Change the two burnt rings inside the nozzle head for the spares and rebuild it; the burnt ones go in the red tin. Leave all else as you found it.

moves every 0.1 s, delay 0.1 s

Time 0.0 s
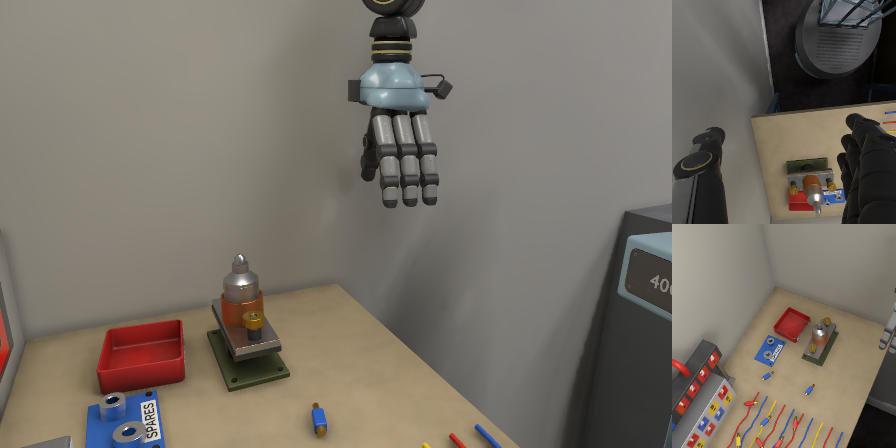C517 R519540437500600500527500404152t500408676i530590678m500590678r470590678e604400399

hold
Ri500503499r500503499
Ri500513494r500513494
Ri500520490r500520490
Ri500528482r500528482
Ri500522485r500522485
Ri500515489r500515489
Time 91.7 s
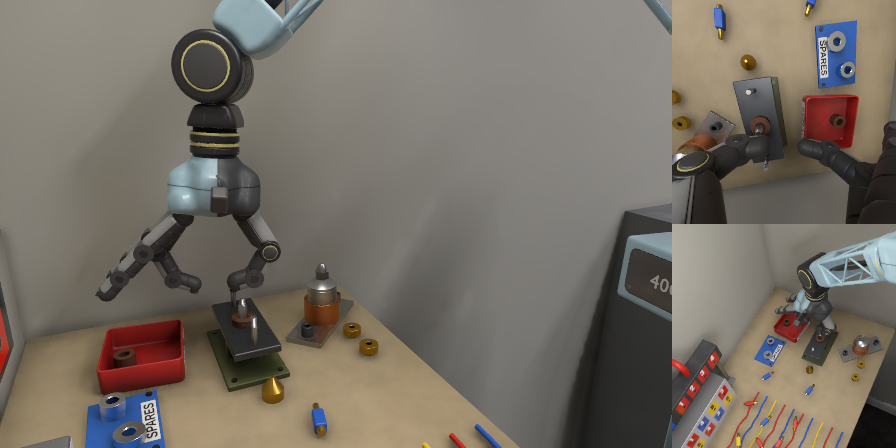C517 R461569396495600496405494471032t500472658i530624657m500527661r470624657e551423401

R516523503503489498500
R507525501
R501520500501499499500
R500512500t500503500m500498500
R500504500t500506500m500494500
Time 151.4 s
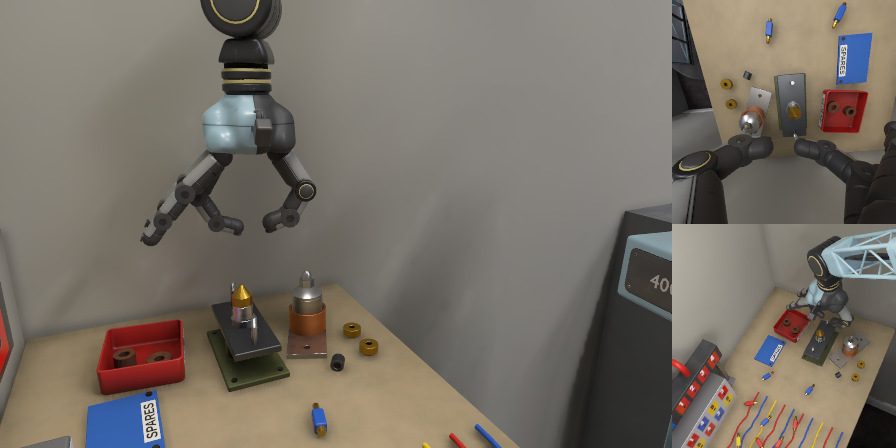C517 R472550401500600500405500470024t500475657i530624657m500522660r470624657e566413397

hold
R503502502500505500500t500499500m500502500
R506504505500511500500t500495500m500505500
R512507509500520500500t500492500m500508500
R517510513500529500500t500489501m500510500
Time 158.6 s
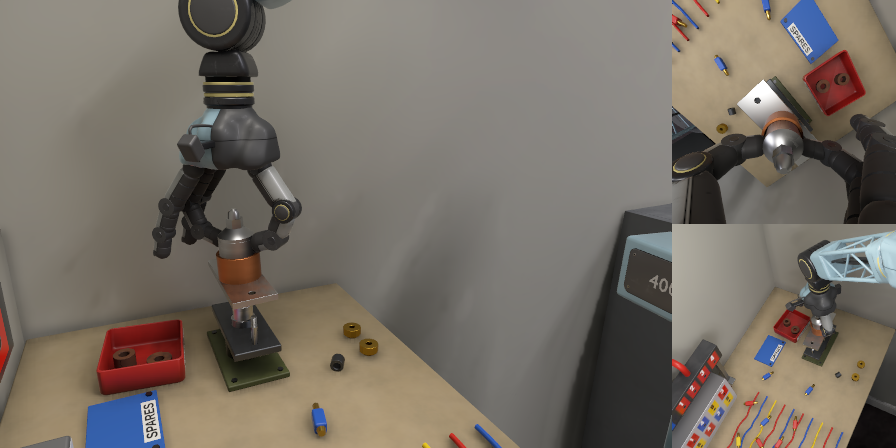C517 R467555397500600500405500531038t500467659i530595676m500528660r470595676e560415391

hold
hold
hold
hold
R500497500
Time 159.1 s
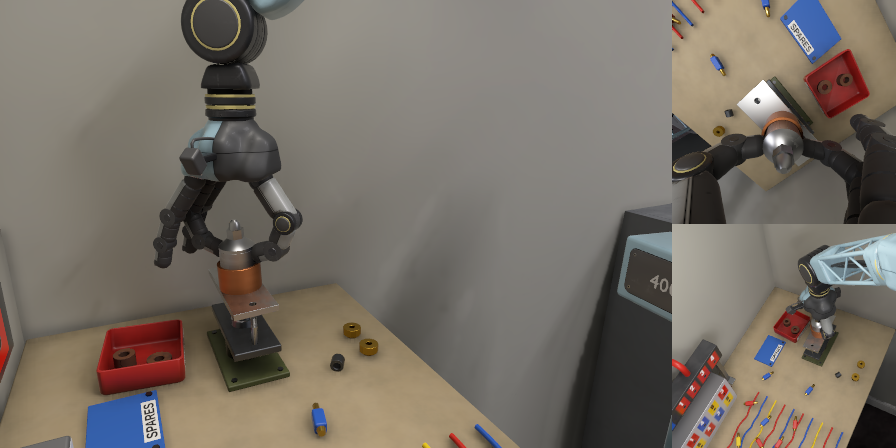C517 R468558397500600500405500531038t500467659i530595676m500528660r470595676e559416391

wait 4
R501496500
hold
hold
R501496500
hold
hold
hold
R501499500500501500500
R501501501
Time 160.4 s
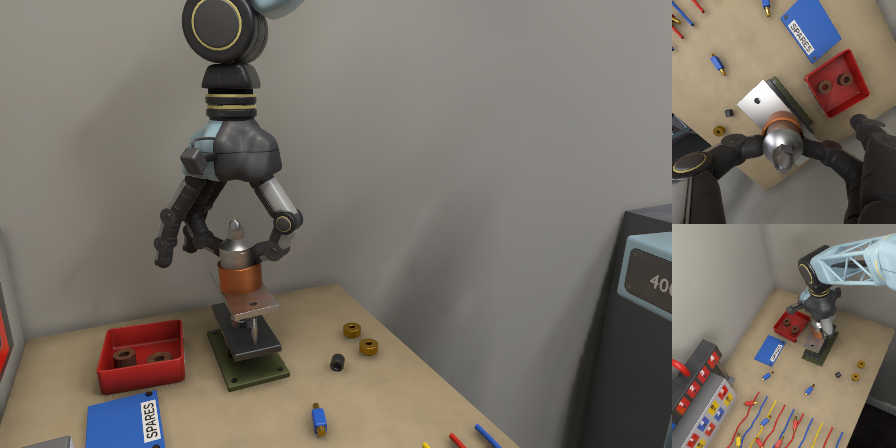C517 R468558397500600500405500531038t500467659i530595676m500528660r470595676e559415391

R501502501499501500500
R500501501
R500501500
R500502499
R501502499
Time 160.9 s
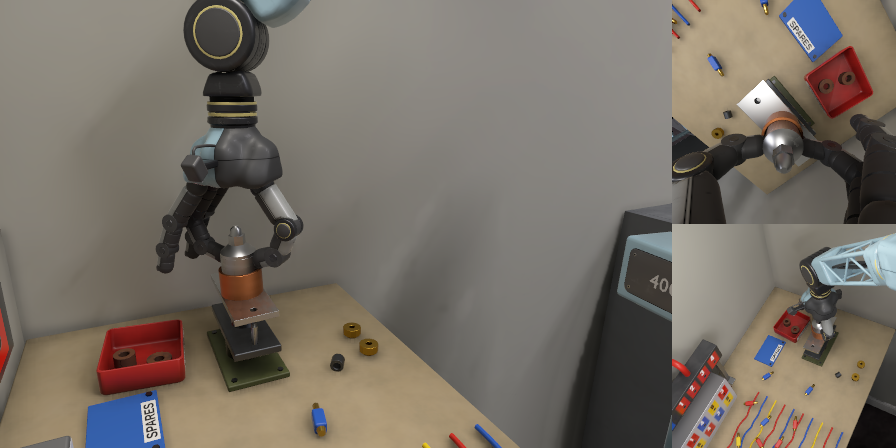C517 R468560397500600500405500532038t500467659i530595676m500528660r470595676e558416392

R501502500
R501502500
R501503500
R501502500
R500502500
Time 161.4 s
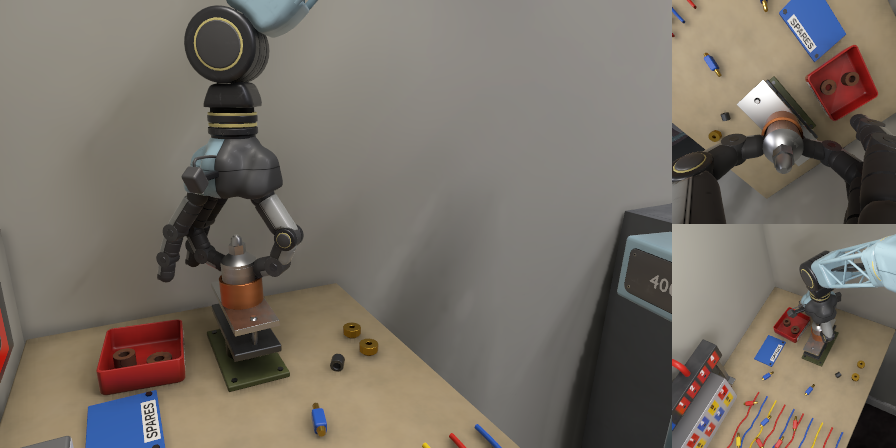C517 R468563397500600500405500532038t500467659i530595676m500528660r470595676e556417392

R500502500
R500502500
R501502500
R501502500
R500502500
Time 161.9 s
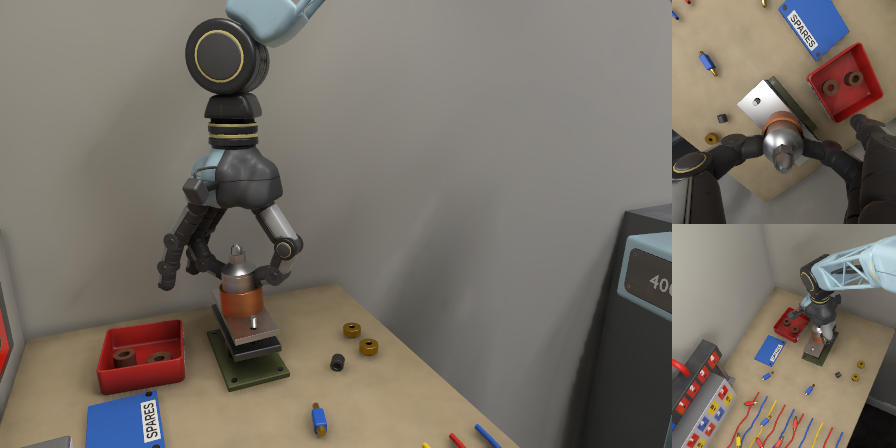C517 R468566397500600500405500532038t500467659i530595676m500528660r470595676e555419392

R500502500
R501502501
R501502501
R501502501
R501502501
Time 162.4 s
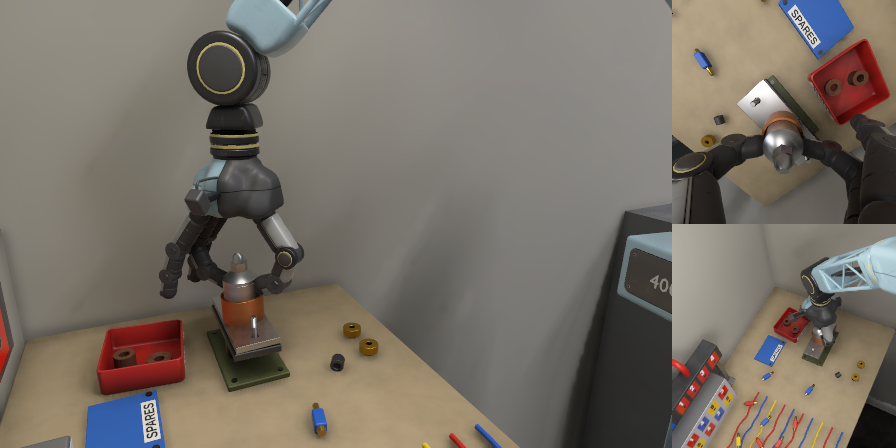C517 R468569398500600500405500532038t500467659i530595676m500528660r470595676e553420393

R500496500
R500496500
hold
hold
hold
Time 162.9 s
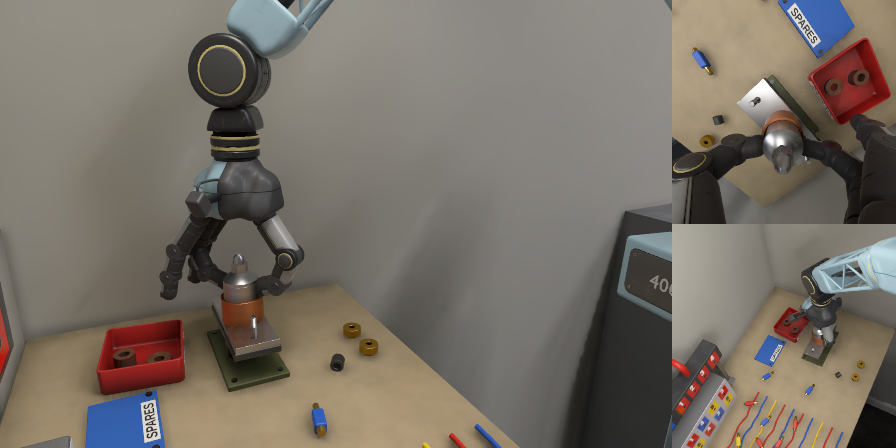C517 R468570398499600500405500532038t500467659i530595676m500528660r470595676e553420393

hold
R500498500
R500502500501500499500t500516492m500475487
Rt500506498m500490497
Rt500499500m500500501
hold
Rm500501500
Rt500499500
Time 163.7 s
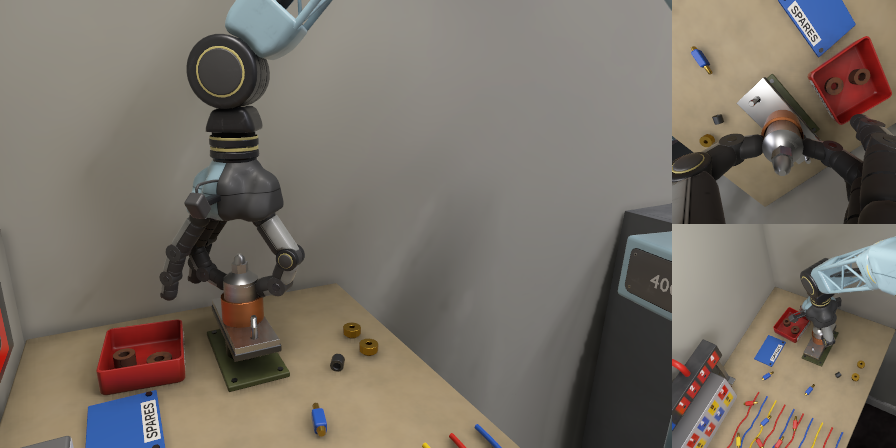C517 R468570398500600500405500532041t500465659i530595676m500530661r470595676e552420392

Rt500497500m500502500
Rt500496500i500510495m500505499r500510495
Ri500517491m500505499r500517491
Rt500499499i500517491r500517490
Rt500501499i500516489m500501500r500516489
Ri500514489r500514489
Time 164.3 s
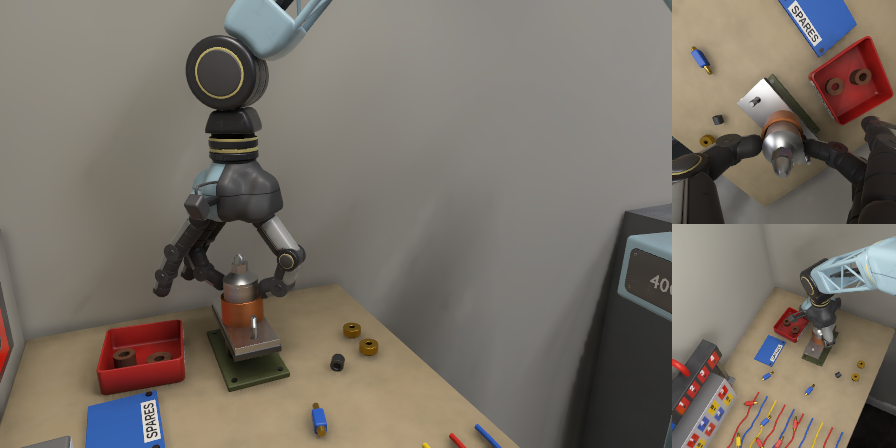C517 R468570398500600500405500532050t500462659i530609669m500535659r470609669e552420392

Ri500511491r500511492
R501498500r500507494
R501492500i500504497r500503497
R500483500t500502500m500498500
R499469500499499501500t500505500m500495500
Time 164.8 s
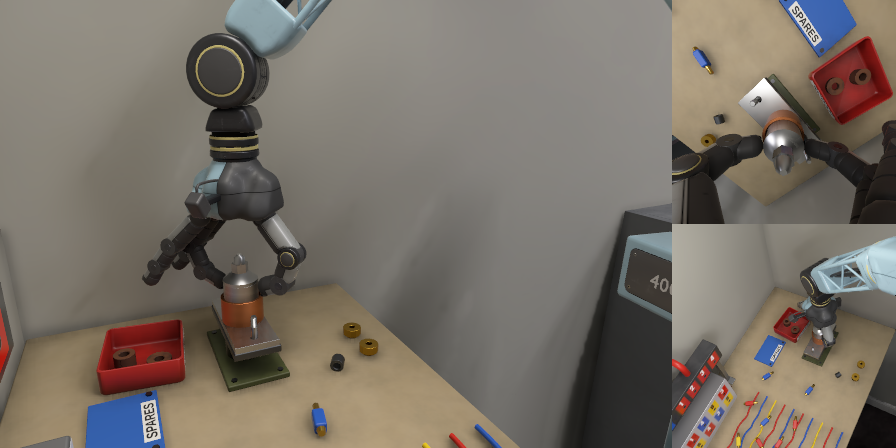C517 R468569398500600500405500532049t500463658i530623658m500535660r470622659e553420392

R499458501499497500500t500508500m500491500
R497457505500490500500t500510500m500489501
R493467509500482500500t500510500m500489501
R488484514500471501500t500502499m500498499
R485498519500464501500t500508497i500495504m500489494r500503498
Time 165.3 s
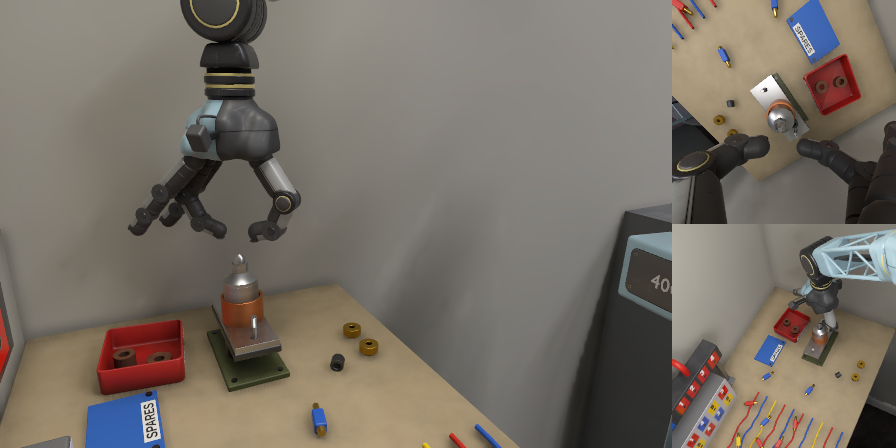C517 R467551400500600500402500518029t500472658i530625657m500524660r470619662e562414392

R484505520500461501500t500499500i500501500m500498500r500506495
R483507520500461501500t500502501e491514529
R486510517500466501500t500499501i500502498m500502503
R489516514500472501500t500507497i500497503m500489495r500499501
R492521508500482501500t500501500i500501500m500501500r500501499
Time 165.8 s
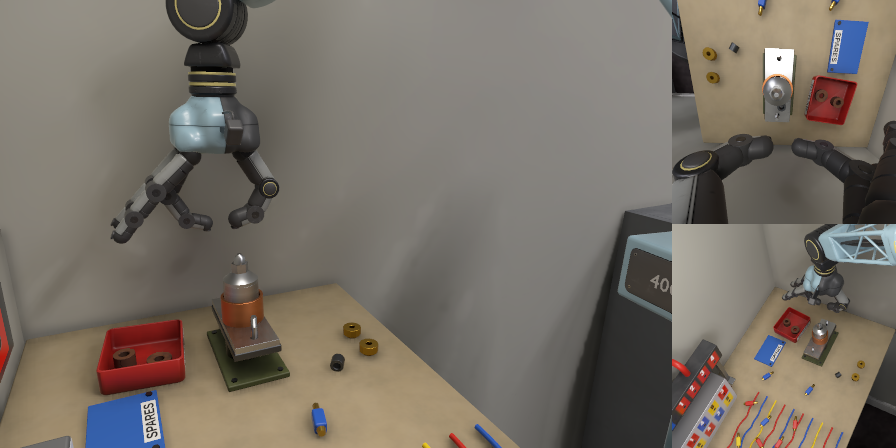C517 R458552409499600499412499453021t500475658i530624657m500520660r470624658e557420405

R496523504500491501500t500502500m500502501
R499518502500497501500r500501499
R500511501t500500501
R500504500
Rr500502498
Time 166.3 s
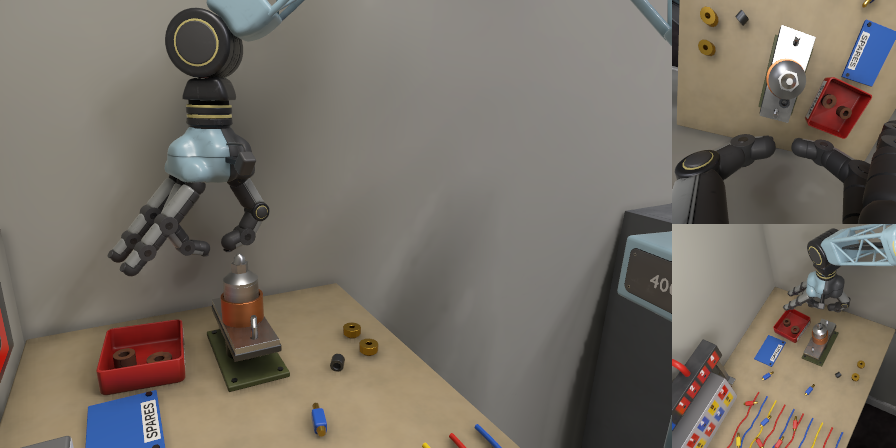C517 R456562412498600498422498438019t500478658i530624658m500519660r470623658e553425410

hold
hold
hold
R505504494
R509508488500499500500
R513514483
